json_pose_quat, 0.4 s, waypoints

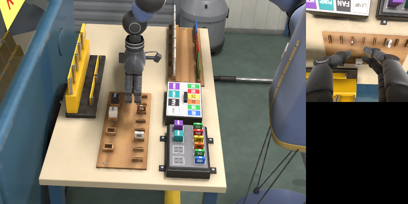R 641 153 106, 0 1 -100, -12 99 1, 34, tips 0 -29 176, 15 27 178, -15 27 178. Camera 387 1488 1067, 11 -80 -59, -99 -16 3
{"arm": {"position": [0.641, 0.153, 0.106], "rotation": [0.001, -0.060, 0.998, 0.003], "gripper": 0.034, "thumb": [0.000, -0.029, 0.176], "index": [0.015, 0.027, 0.178], "middle": [-0.015, 0.027, 0.178]}}

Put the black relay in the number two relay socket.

{"arm": {"position": [0.711, 0.101, 0.086], "rotation": [0.004, -0.060, 0.998, 0.001], "thumb": [0.000, -0.029, 0.177]}}
